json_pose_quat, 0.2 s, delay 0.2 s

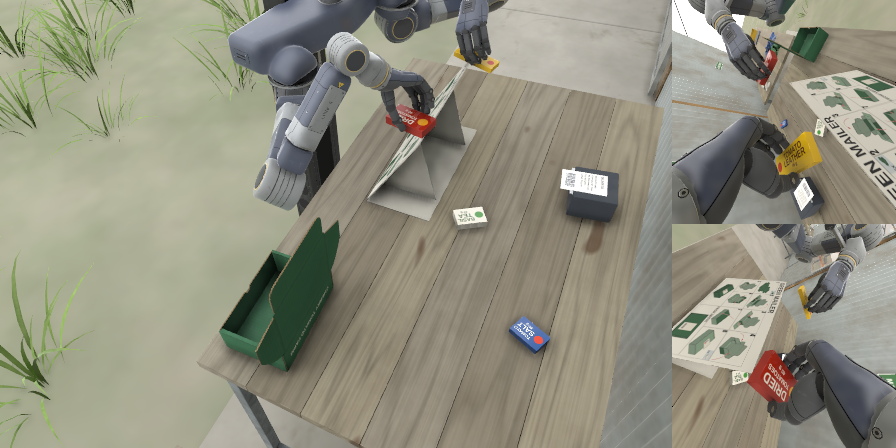R 375 -146 1182, 42 -1 -91, 0 100 -1, 52, tips 15 14 124, 21 81 125, 4 81 125, -13 76 121, -28 78 110. L 375 154 1182, 44 6 -90, -15 99 -1, 37, tips 15 -20 124, 21 -71 125, 4 -72 126, -12 -66 122, -27 -68 109. Base. Camera 885 -928 1922, -46 46 -76, 77 63 -9
{"right": {"position": [0.375, -0.146, 1.182], "rotation": [0.215, 0.000, 0.977, -0.004], "gripper": 0.052, "thumb": [0.015, 0.014, 0.124], "index": [0.021, 0.081, 0.125], "middle": [0.004, 0.081, 0.125], "ring": [-0.013, 0.076, 0.121], "little": [-0.028, 0.078, 0.110]}, "left": {"position": [0.375, 0.154, 1.182], "rotation": [0.226, -0.075, 0.971, 0.014], "gripper": 0.037, "thumb": [0.015, -0.020, 0.124], "index": [0.021, -0.071, 0.125], "middle": [0.004, -0.072, 0.126], "ring": [-0.012, -0.066, 0.122], "little": [-0.027, -0.068, 0.109]}, "base": [0.000, 0.000, 0.000]}

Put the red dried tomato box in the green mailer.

{"right": {"position": [0.374, -0.149, 1.182], "rotation": [0.216, 0.000, 0.976, -0.002], "gripper": 0.037, "thumb": [0.016, 0.028, 0.123], "index": [0.020, 0.072, 0.124], "middle": [0.005, 0.078, 0.125], "ring": [-0.013, 0.074, 0.121]}, "left": {"position": [0.374, 0.151, 1.183], "rotation": [0.227, -0.075, 0.971, 0.016], "gripper": 0.022, "thumb": [0.016, -0.032, 0.122], "index": [0.020, -0.063, 0.124], "middle": [0.004, -0.069, 0.125]}, "base": [-0.015, -0.057, 0.019]}
